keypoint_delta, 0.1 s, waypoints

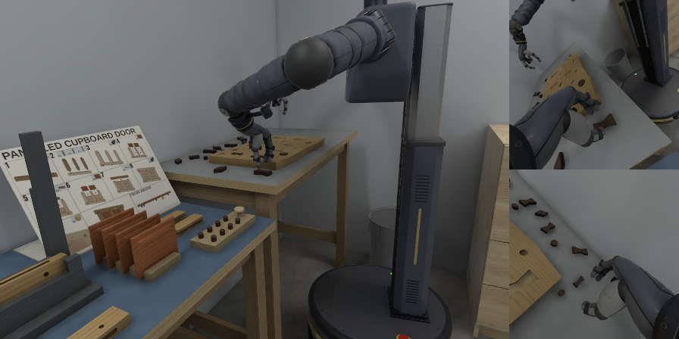R 105 160 1600, 0 100 0, -96 0 30, 50, tips 15 14 124, 23 80 125, 6 79 125, -10 40 66, -21 39 60. L 14 246 976, 4 100 5, -58 7 -81, 33, tips 15 -23 124, 23 -71 126, 7 -71 126, -10 -40 66, -21 -39 60. Base. Camera 1133, -1 27 96, 100 5 0

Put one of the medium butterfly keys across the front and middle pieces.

R500500500500499501500499500t500501500i500500500m500500500r500500501l499500499 L500515500509499513491501487t500490500i500512500m500511500r500500500l500500499 B500500500
